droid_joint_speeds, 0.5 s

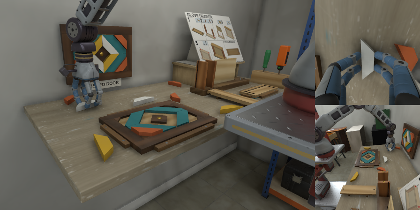R joints -21 62 74 0 44 9, 879 245 22, 1 0 -100, 98 21 1, 30, tips 18 -21 147, 18 24 147, -18 23 147, -18 -24 147. Torso joints 492. Camera 158 526 287, 71 -62 -34, -64 -76 4

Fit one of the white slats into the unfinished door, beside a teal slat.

[0.00, -0.08, 0.03, 0.00, 0.05, -0.01, 0.91, 0.000, 0.014, -0.005, 0.000, -0.019, -0.005, 0.000, -0.019, -0.007, 0.000, 0.018, -0.005, 0.000]
